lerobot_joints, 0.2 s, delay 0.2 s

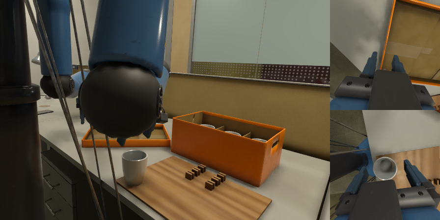R joints -38 -32 133 17 -87 -51, 204 -37 159, 0 37 -93, 100 0 0, 94. L joints 46 -8 105 0 -98 5, 293 438 87, 0 0 -100, 77 -63 0, 40. Torso joints 755. Base. Camera -203 -524 387, 73 65 -21, 68 -74 5
{"right_j1.pos": -37.6, "right_j2.pos": -32.4, "right_j3.pos": 133.2, "right_j4.pos": 17.4, "right_j5.pos": -87.2, "right_j6.pos": -51.3, "right_grip.pos": 100, "left_j1.pos": 46.3, "left_j2.pos": -7.6, "left_j3.pos": 105.4, "left_j4.pos": 0.2, "left_j5.pos": -97.9, "left_j6.pos": 4.5, "left_grip.pos": 43, "t1.pos": 754.9, "forward.pos": 0.0, "left.pos": 0.0, "turn_left.pos": 0.0}

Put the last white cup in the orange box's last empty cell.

{"right_j1.pos": -37.8, "right_j2.pos": -32.8, "right_j3.pos": 131.4, "right_j4.pos": 17.4, "right_j5.pos": -85.0, "right_j6.pos": -51.7, "right_grip.pos": 100, "left_j1.pos": 46.3, "left_j2.pos": -7.6, "left_j3.pos": 105.2, "left_j4.pos": 0.2, "left_j5.pos": -97.8, "left_j6.pos": 4.6, "left_grip.pos": 43, "t1.pos": 756.0, "forward.pos": -0.1, "left.pos": 0.0, "turn_left.pos": 0.0}
